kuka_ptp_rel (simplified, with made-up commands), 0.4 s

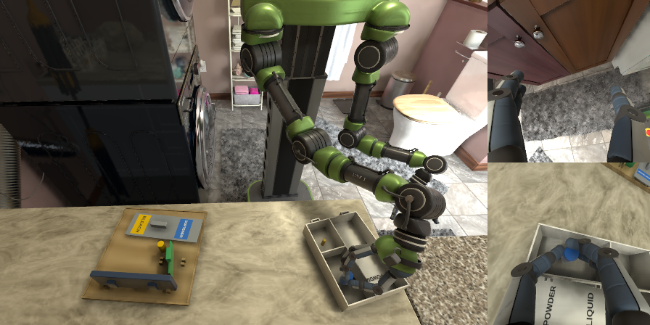R joints -23 56 56 -33 -81 155, 775 -91 1049, 8 -72 -69, -89 -37 28, 9, tips 0 -14 145, 12 4 145, -12 20 146. L joints 38 -1 105 37 -110 23, 489 396 781, 61 2 -79, -37 -87 -32, 126, tips 0 75 145, 12 -74 147, -12 -74 147. Torso joints 567. Camera 961 -366 1643, -71 7 -70, 10 100 0

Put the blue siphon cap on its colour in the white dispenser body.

R: PTP_REL {A1 0.01, A2 -0.24, A3 -0.16, A4 -0.03, A5 0.34, A6 0.21}
R: GRIP(17.0)
R: SET_thumb({thumb_x 0.0, thumb_y -8.2, thumb_z 1.3})
R: SET_index({index_x 0.0, index_y 4.6, index_z -0.5})
R: SET_middle({middle_x 0.0, middle_y 10.4, middle_z 1.9})
